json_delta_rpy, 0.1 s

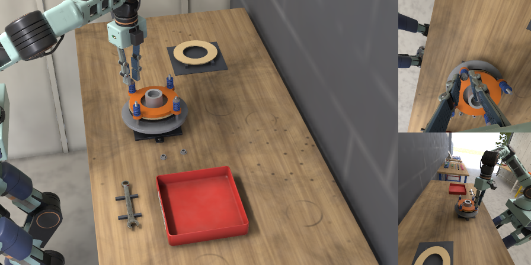R 471 58 144, 0 1 -100, 83 56 0, 22. Base. Camera 363 -1563 1231, 14 76 -63, 98 -19 -1

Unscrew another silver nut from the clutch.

{"arm": {"position": {"x": -0.4, "y": 0.0, "z": 0.5}, "rotation": {"roll": 0.3, "pitch": 0.1, "yaw": -12.9}}}
